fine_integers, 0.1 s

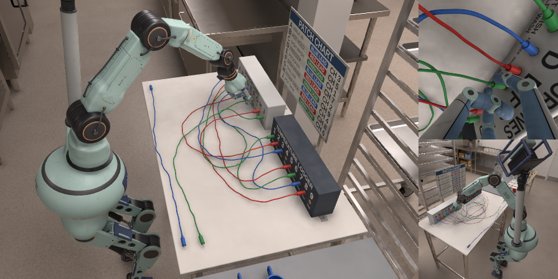R 592 176 53, 43 0 -90, 90 0 43, 28, tips 0 28 102, 16 9 147, -16 9 147. Base. Camera 131 -1050 1037, 18 71 -68, 97 -24 0
59154,17576,5289,19796,19707,4431,2784,0,2815,10201,1637,938,14659,-1620,942,14710,0,0,0

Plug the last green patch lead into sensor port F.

59161,17588,5299,19806,19708,4425,2548,0,2771,10147,1232,734,14711,-1161,687,14705,-6,-2,0
